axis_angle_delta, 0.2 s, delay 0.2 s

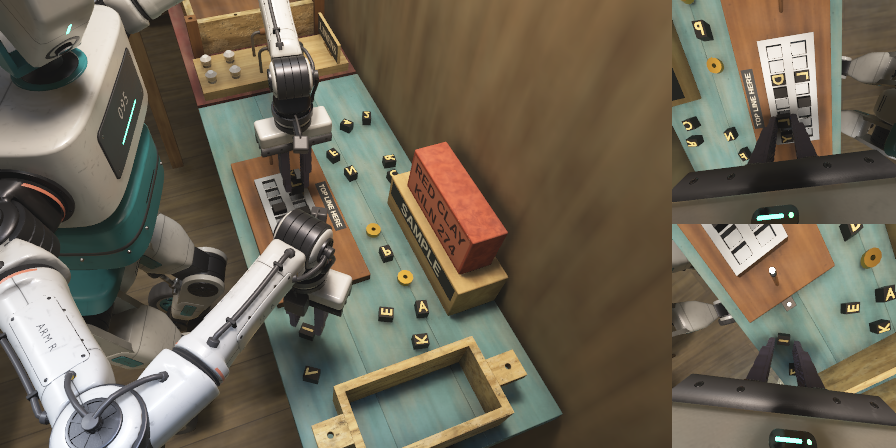R 424 -247 56, 0 0 -100, 92 -39 0, 33. L 403 44 78, -1 1 -100, -95 -31 0, 25. Base. Camera 437 -598 845, 4 57 -82, 100 -4 3

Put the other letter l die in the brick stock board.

right position: -0.1 0.1 -0.6; rotation: -0.09 -0.09 0.99 1.1
left position: -0.1 0.0 -0.6; rotation: 0.25 -0.23 0.94 0.1; gripper: 0.0
base: 0.0 0.0 0.0
